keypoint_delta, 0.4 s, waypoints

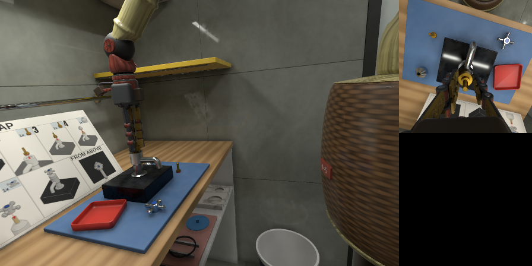R -215 149 612, -1 100 1, -3 1 -100, 29. Base. Camera 1131, -2 21 98, 100 9 0

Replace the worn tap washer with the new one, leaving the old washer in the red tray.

R500499501482500485518500512 B500500500
